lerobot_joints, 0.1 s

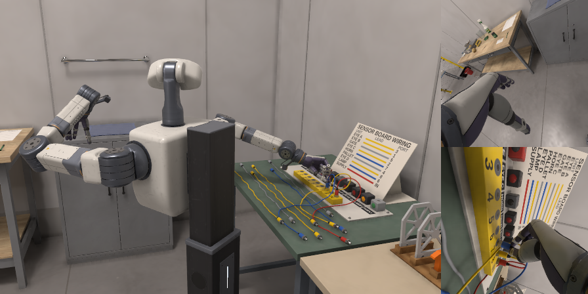R joints 79 58 118 101 -65 -9 -85, -239 -676 78, -78 30 -55, -37 -93 1, 0, tips 12 40 125, 16 56 127, 6 43 72, -10 40 64, -21 40 57. L joints 87 11 -61 89 49 -104 62, 601 -7 278, 0 0 -100, -100 0 0, 96, tips 15 12 123, 21 -106 124, 4 -106 125, -13 -107 122, -28 -104 102. Torso joints 682. Base. Camera -800 889 710, 57 -77 -29, -80 -60 0
{"right_j1.pos": 79.2, "right_j2.pos": 58.5, "right_j3.pos": 117.9, "right_j4.pos": 100.9, "right_j5.pos": -64.7, "right_j6.pos": -9.1, "right_j7.pos": -85.0, "right_grip.pos": 0, "right_thumb_x.pos": 12.4, "right_thumb_y.pos": 39.5, "right_thumb_z.pos": 124.5, "right_index_x.pos": 15.8, "right_index_y.pos": 56.4, "right_index_z.pos": 126.5, "right_middle_x.pos": 6.4, "right_middle_y.pos": 43.5, "right_middle_z.pos": 71.7, "right_ring_x.pos": -10.0, "right_ring_y.pos": 40.4, "right_ring_z.pos": 63.5, "right_little_x.pos": -21.0, "right_little_y.pos": 39.5, "right_little_z.pos": 57.0, "left_j1.pos": 86.9, "left_j2.pos": 11.4, "left_j3.pos": -61.0, "left_j4.pos": 88.8, "left_j5.pos": 48.9, "left_j6.pos": -104.3, "left_j7.pos": 61.8, "left_grip.pos": 100, "left_thumb_x.pos": 15.0, "left_thumb_y.pos": 12.0, "left_thumb_z.pos": 123.1, "left_index_x.pos": 21.1, "left_index_y.pos": -105.6, "left_index_z.pos": 124.2, "left_middle_x.pos": 4.0, "left_middle_y.pos": -106.2, "left_middle_z.pos": 125.3, "left_ring_x.pos": -12.6, "left_ring_y.pos": -106.9, "left_ring_z.pos": 121.5, "left_little_x.pos": -28.2, "left_little_y.pos": -104.4, "left_little_z.pos": 102.2, "t1.pos": 681.8, "forward.pos": 0.0, "left.pos": 0.0, "turn_left.pos": 0.0}

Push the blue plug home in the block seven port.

{"right_j1.pos": 78.5, "right_j2.pos": 59.0, "right_j3.pos": 119.8, "right_j4.pos": 99.9, "right_j5.pos": -64.3, "right_j6.pos": -8.5, "right_j7.pos": -85.1, "right_grip.pos": 0, "right_thumb_x.pos": 16.8, "right_thumb_y.pos": 59.8, "right_thumb_z.pos": 116.7, "right_index_x.pos": 20.1, "right_index_y.pos": 33.4, "right_index_z.pos": 117.2, "right_middle_x.pos": 6.3, "right_middle_y.pos": 43.5, "right_middle_z.pos": 68.6, "right_ring_x.pos": -10.1, "right_ring_y.pos": 40.4, "right_ring_z.pos": 61.5, "right_little_x.pos": -20.5, "right_little_y.pos": 39.5, "right_little_z.pos": 55.4, "left_j1.pos": 87.1, "left_j2.pos": 11.0, "left_j3.pos": -61.1, "left_j4.pos": 88.7, "left_j5.pos": 48.9, "left_j6.pos": -104.5, "left_j7.pos": 61.9, "left_grip.pos": 100, "left_thumb_x.pos": 15.0, "left_thumb_y.pos": 12.0, "left_thumb_z.pos": 123.1, "left_index_x.pos": 21.1, "left_index_y.pos": -105.6, "left_index_z.pos": 124.2, "left_middle_x.pos": 4.0, "left_middle_y.pos": -106.2, "left_middle_z.pos": 125.3, "left_ring_x.pos": -12.6, "left_ring_y.pos": -106.9, "left_ring_z.pos": 121.5, "left_little_x.pos": -28.2, "left_little_y.pos": -104.4, "left_little_z.pos": 102.2, "t1.pos": 681.2, "forward.pos": -0.1, "left.pos": 0.1, "turn_left.pos": 0.0}
